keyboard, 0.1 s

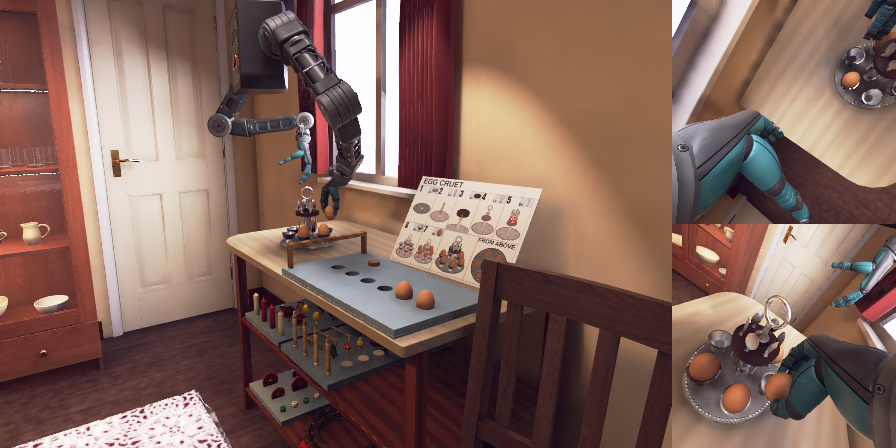R -23 308 1665, -1 100 -1, -55 0 83, 36, tips 15 21 124, 24 72 126, 6 71 125, -10 41 59. L -191 193 1957, -70 71 -9, -70 -70 -15, 96, tips 15 12 123, 21 -106 124, 4 -106 125, -13 -107 122. Base. Camera 436, 0 21 98, 100 1 0

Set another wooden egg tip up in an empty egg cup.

R> a4 f14 w9 q2 x15
